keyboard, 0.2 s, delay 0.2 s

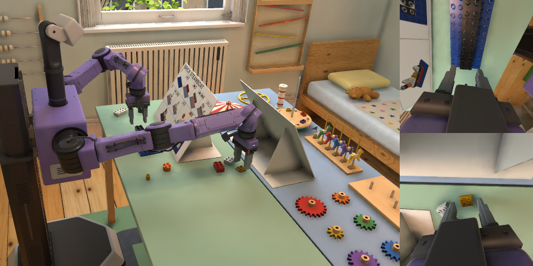R 219 855 1282, -1 100 1, 55 1 -83, 50. L -217 813 1509, 1 100 -1, -93 0 -36, 48. Base. Camera 889, 3 50 87, 100 -6 0

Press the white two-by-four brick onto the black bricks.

L> a16 w27 k2 e8 z2
